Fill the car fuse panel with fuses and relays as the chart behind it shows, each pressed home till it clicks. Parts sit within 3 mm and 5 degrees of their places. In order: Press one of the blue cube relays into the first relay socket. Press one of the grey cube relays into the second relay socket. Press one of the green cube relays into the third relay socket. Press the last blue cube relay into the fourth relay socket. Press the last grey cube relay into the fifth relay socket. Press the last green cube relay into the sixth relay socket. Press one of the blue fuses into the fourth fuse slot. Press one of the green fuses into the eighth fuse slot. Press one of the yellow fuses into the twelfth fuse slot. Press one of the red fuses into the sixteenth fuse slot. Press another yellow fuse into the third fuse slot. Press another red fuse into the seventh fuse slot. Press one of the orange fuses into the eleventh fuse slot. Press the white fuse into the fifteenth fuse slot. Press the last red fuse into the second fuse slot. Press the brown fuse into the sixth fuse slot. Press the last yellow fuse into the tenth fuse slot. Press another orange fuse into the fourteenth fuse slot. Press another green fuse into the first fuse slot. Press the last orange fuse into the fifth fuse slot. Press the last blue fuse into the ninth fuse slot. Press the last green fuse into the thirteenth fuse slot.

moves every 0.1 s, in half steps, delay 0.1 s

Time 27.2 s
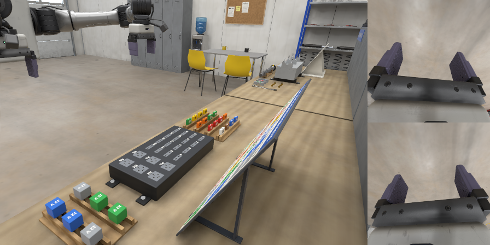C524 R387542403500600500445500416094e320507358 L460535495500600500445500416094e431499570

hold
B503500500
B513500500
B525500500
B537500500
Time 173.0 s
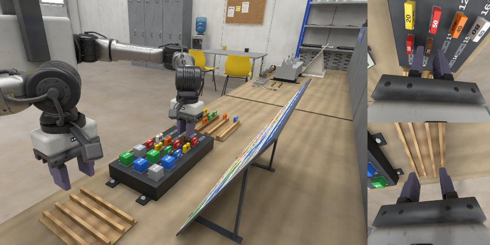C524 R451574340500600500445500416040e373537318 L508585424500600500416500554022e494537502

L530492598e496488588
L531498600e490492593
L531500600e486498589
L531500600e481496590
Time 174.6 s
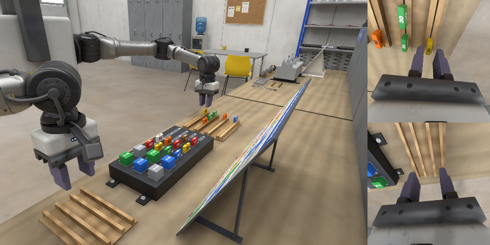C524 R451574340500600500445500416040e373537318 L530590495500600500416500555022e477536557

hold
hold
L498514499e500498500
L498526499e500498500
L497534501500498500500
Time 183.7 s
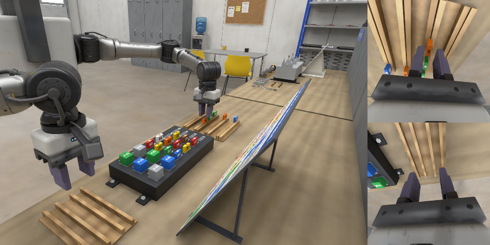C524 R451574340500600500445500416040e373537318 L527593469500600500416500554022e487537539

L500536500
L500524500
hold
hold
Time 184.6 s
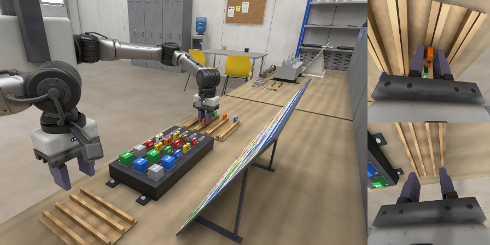C524 R451574340500600500445500416040e373537318 L527598469500600500416500554022e487539539

hold
hold
hold
hold
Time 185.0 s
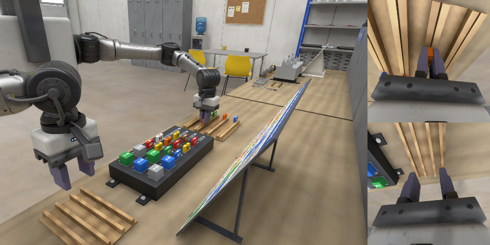C524 R451574340500600500445500416040e373537318 L527598469500600500416500554008e487539539

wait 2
L498478499
L494456494
L477446473
L457450449
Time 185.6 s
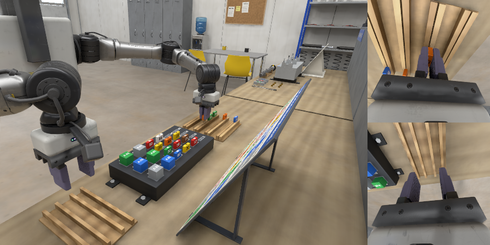C524 R451574340500600500445500416040e373537318 L525591466500600500416500554008e487537539

L442464430e515486462
L435480423e516486456
L433492422
L433496422
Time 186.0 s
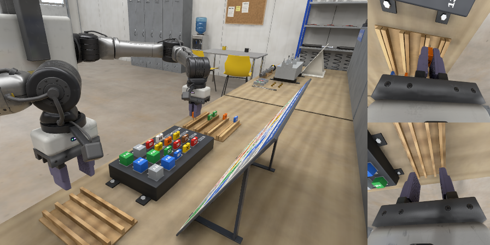C524 R451574340500600500445500416040e373537318 L510585448500600500416500554008e491535529

L432498421
L433500422
L437502424
L441504432e509498434
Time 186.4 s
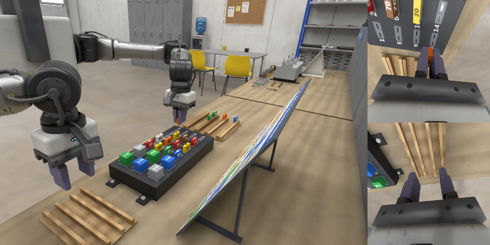C524 R451574340500600500445500416040e373537318 L497585433500600500416500554008e494536515

L457512452e504502448
L476518471
L489514488
hold
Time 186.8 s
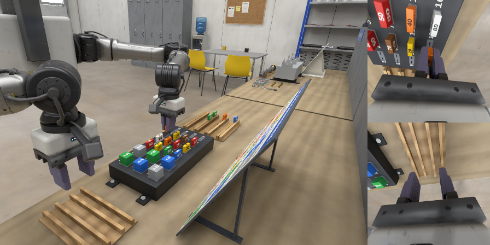C524 R451574340500600500445500416040e373537318 L491588426500600500416500554008e494537507

L502500501
hold
hold
hold
L500502500
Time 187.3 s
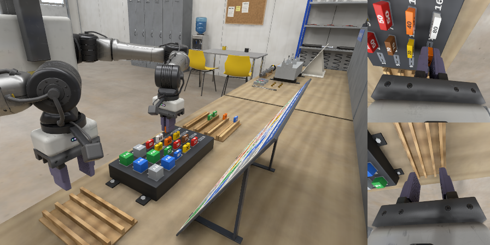C524 R451574340500600500445500416040e373537318 L491588426500600500416500554008e494537507

hold
L500506500
L500508500
L500512500
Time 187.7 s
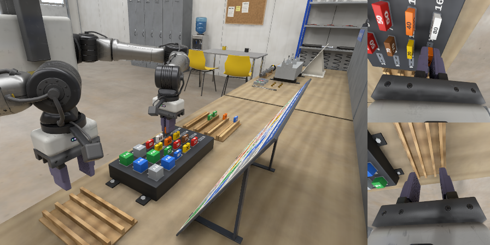C524 R451574340500600500445500416040e373537318 L491589426500600500416500554008e494538507

L500514500
L500510500
hold
hold
L500518500
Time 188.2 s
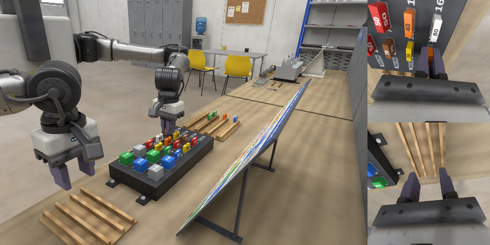C524 R451574340500600500445500416040e373537318 L491590426500600500416500554008e494539507

L500528500
L500530500
L500534500500500500500
L500528500
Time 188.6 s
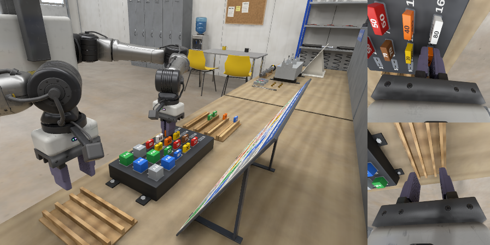C524 R451574340500600500445500416040e373537318 L491592426500600500416500554008e494540507

hold
hold
L500516500
L500504500
L500500500
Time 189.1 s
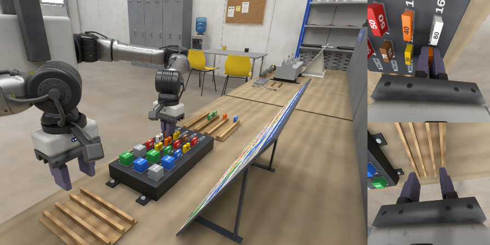C524 R451574340500600500445500416040e373537318 L491592426500600500416500555008e494540507

L500496500
hold
hold
L500496500500500500514
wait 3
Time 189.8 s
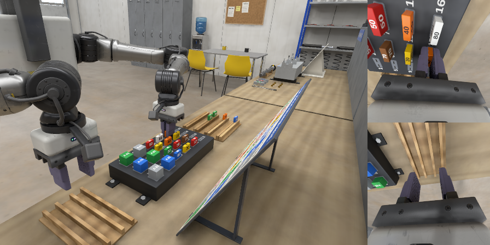C524 R451574340500600500445500416040e373537318 L491592426500600500416500554008e494540507

hold
hold
hold
hold
L504482505
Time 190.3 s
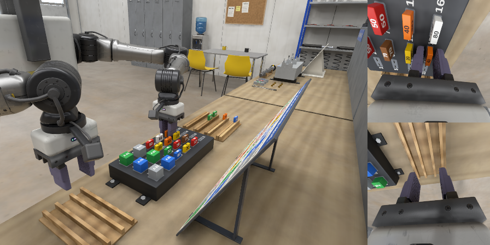C524 R451574340500600500445500416040e373537318 L491592426500600500416500554022e494540507

L510464514
L531468536
L551484561e495484556
L561496576e491488570
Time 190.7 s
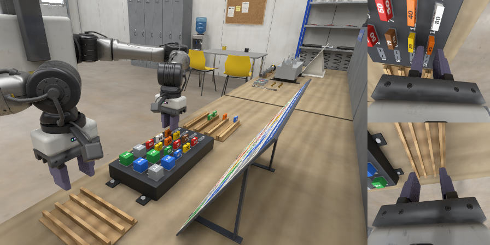C524 R451574340500600500445500416040e373537318 L496586431500600500416500554022e494536515

L563500580
L564500578
L565500577
L564500578
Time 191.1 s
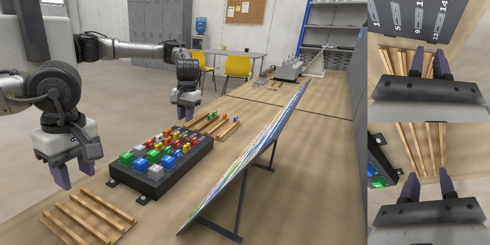C524 R451574340500600500445500416040e373537318 L509586448500600500416500554022e490536530

L564500578
L562500577
L562502577e485494538
L560508574e487494532
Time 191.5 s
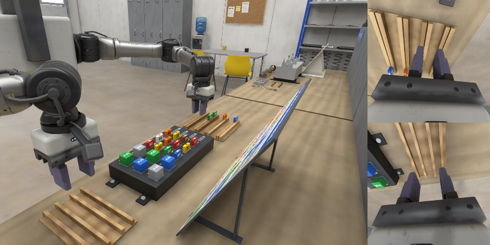C524 R451574340500600500445500416040e373537318 L523586466500600500416500554022e487535540

L555512566e488498526
L538518545
L520524525
L508518510
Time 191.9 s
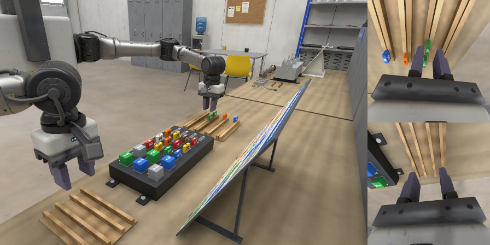C524 R451574340500600500445500416040e373537318 L533589478500600500416500555022e485536544

L502506504
hold
hold
L500512500
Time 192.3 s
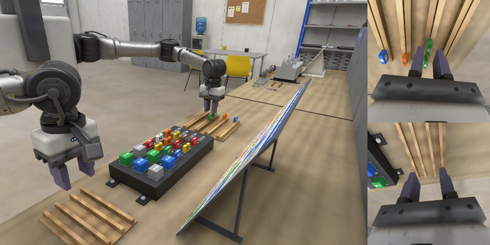C524 R451574340500600500445500416040e373537318 L534590479500600500416500554022e485536544

L500526500
L498536499
L498538499
L500524500
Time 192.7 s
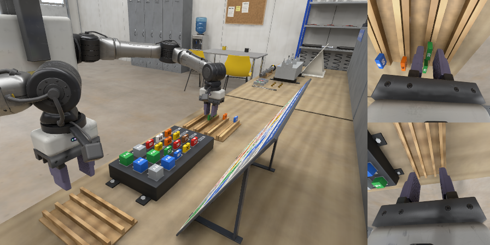C524 R451574340500600500445500416040e373537318 L533597479500600500416500554022e485538543

L500508500
hold
hold
L500500500500500500478
hold
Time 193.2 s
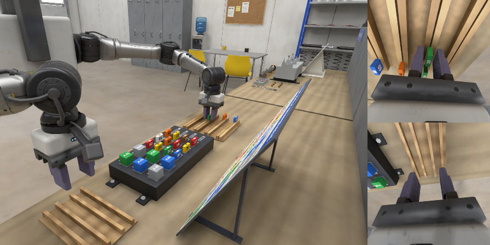C524 R451574340500600500445500416040e373537318 L533598479500600500416500554022e485539543

hold
hold
hold
hold
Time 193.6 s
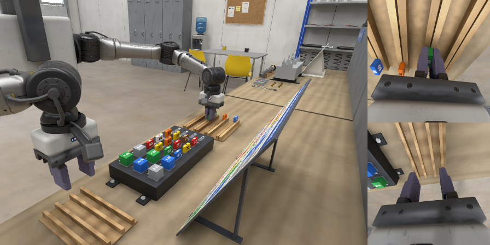C524 R451574340500600500445500416040e373537318 L533598479500600500416500554008e485539543

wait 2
L499476497
L496454491
L490446463
L485450431
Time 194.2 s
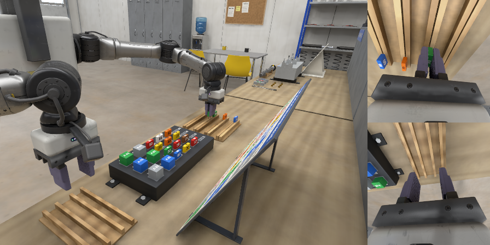C524 R451574340500600500445500416040e373537318 L532589473500600500416500554008e486537542

L479464406e526488436
L474480398e527490427
L473492397e525492423
L474498398
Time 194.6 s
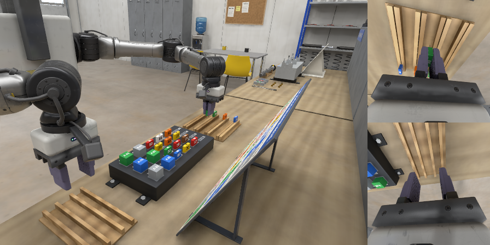C524 R451574340500600500445500416040e373537318 L527585452500600500416500554008e491535527

L475498397
L474500396
L475502401
L477506410
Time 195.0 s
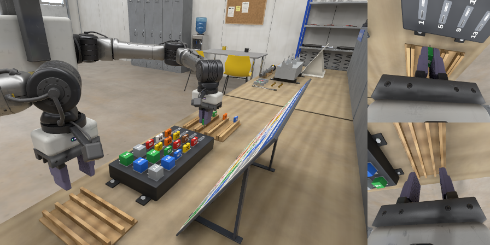C524 R451574340500600500445500416040e373537318 L522585430500600500416500554008e494536509

L482514434
L490518460
L496512483
hold
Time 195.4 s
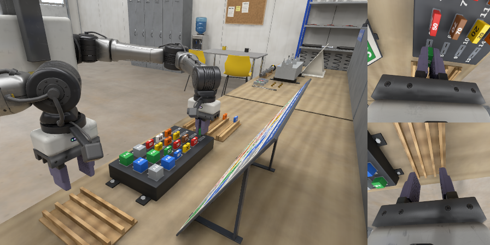C524 R451574340500600500445500416040e373537318 L520588422500600500416500554008e494538500

hold
hold
L500502500
hold
L500506500
